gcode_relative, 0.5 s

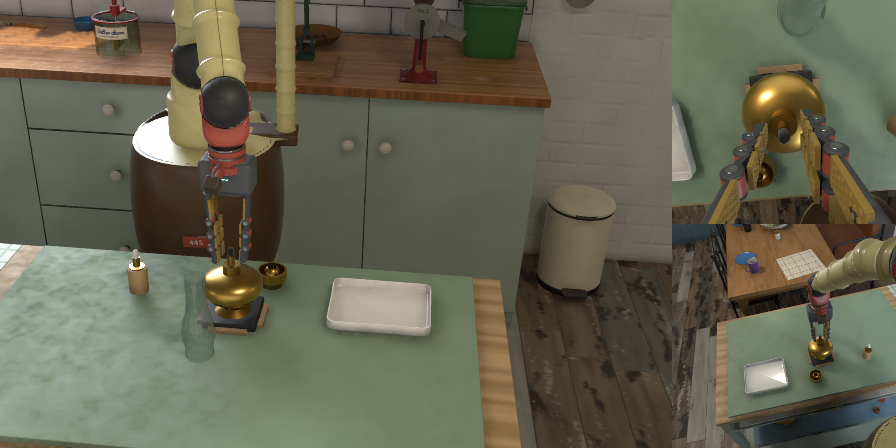R 574 138 155, -1 -1 -100, -13 -99 1, 34. Camera 1862 339 914, -88 -1 -48, -2 100 2

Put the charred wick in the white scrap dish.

G91 G1 X-0.2 Y-0.4 Z-4.4 A0.0 B0.0 C0.0 S0.0
